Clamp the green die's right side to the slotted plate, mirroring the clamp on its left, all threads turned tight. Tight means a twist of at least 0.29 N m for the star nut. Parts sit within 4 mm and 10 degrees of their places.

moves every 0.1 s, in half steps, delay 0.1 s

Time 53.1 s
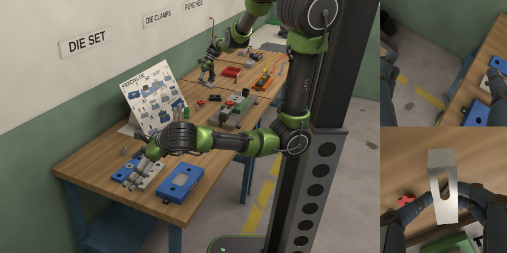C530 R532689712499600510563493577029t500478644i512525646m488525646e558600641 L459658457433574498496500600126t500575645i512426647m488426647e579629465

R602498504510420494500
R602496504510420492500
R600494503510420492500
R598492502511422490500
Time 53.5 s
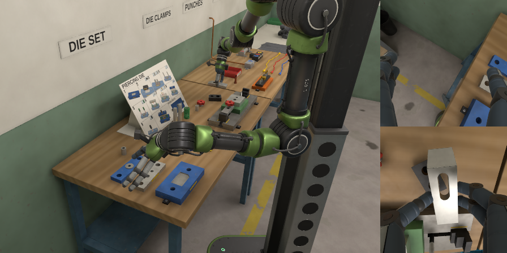C530 R550690713497599515519486597029t500478644i512525646m488525646e563600641 L459658457433574498496500600126t500575645i512426647m488426647e579629465

R597488497509422489500
R592486489508422486500
R587480482506422485500
R579478472504422486500
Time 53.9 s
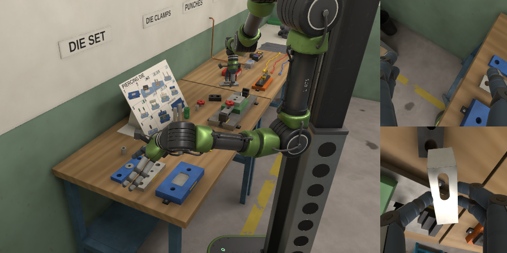C530 R566688712495598518471482594029t500478644i512525646m488525646e567607635 L459658457433574498496500600126t500575645i512426647m488426647e579629465

R572474461502422485500
R563474451497422485500
R550478441490422485500
R540486440483426485500
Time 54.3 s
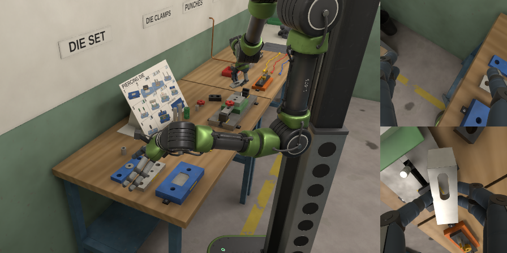C530 R578684704496599514429487570029t500478644i512525646m488525646e569615623 L459658457433574498496500600126t500575645i512426647m488426647e579629465

R525500450478440487500
R514510469478456490500
R505510484485474494500
R501504494492488498500
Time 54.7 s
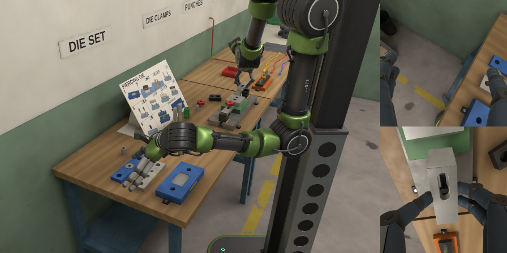C530 R581685697500600501411499546029t500478644i512525646m488525646e568617619 L459658457433574498496500600126t500575645i512426647m488426647e579629465

hold
hold
Rt500524490i500476491
R502498497
R501510498503496502500
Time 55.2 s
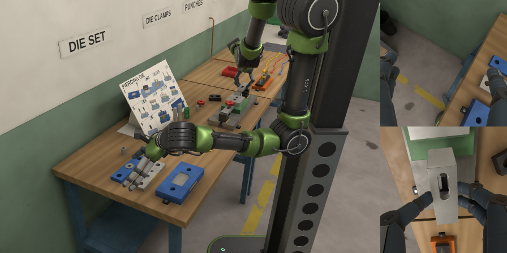C530 R581686697500600500410500544029t500478644i512525646m488525646e568617620 L459658457433574498496500600126t500575645i512426647m488426647e579629465

R503522499505492503500
R501530498
R501532498
R501528498
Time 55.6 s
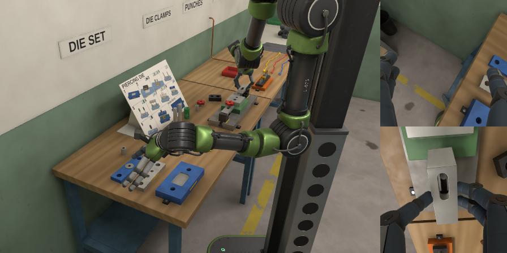C530 R581690697499600502409498541029t500478644i512525646m488525646e568618619 L459658457433574498496500600126t500575645i512426647m488426647e579629465

R501524498502500501500
R503518499
R502512497
R504506498
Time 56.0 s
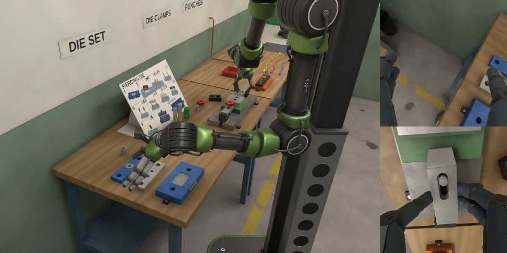C530 R581695697498600502409498541029t500478644i512525646m488525646e568617620 L459658457433574498496500600126t500575645i512426647m488426647e579629465

R502502497t500519493i500481494m500481493
Rt500507498i500494498m500493498
R501498498t500499500i500501500m500501500
Rt500498500i500502500m500502500
Rt500497500i500503500m500503500
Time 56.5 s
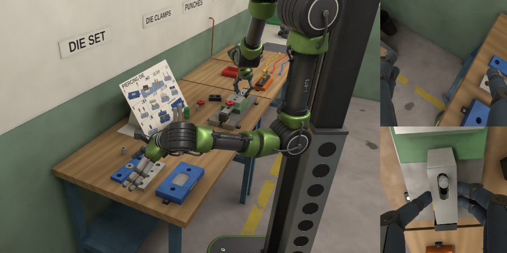C530 R581696697498600502409498541034t500475644i512527646m488527646e568617620 L459658457433574498496500600126t500575645i512426647m488426647e579629465

Rt500497500i500504500m500504500
Rt500493500i500505500m500505500
Rt500494501
Rt500495501
hold
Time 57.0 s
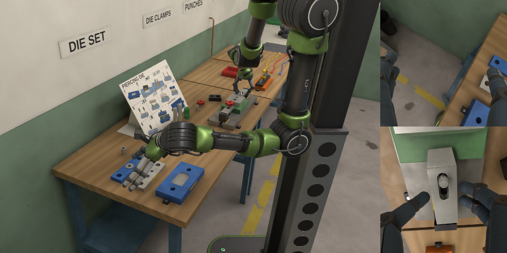C530 R581696697498600502409498541045t500469645i512531646m488531646e568617620 L459658457433574498496500600126t500575645i512426647m488426647e579629465

hold
hold
R501472498502504501500
R498446503504510500500t500495500i500504500m500504500
R485436526511532502500t500494500i500505500m500505500
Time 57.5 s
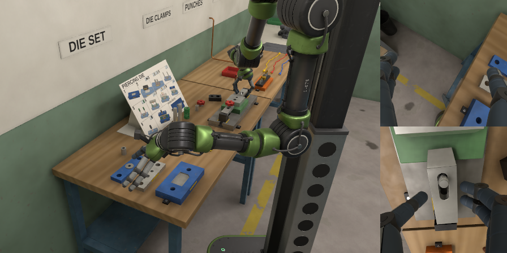C530 R581694697498600503409497542047t500467645i512532646m488532646e569618619 L459658457433574498496500600126t500575645i512426647m488426647e579629465

R465446551514554504500
R441464572515572506500t500498500
R422480577511578509500
R407492564506580510500
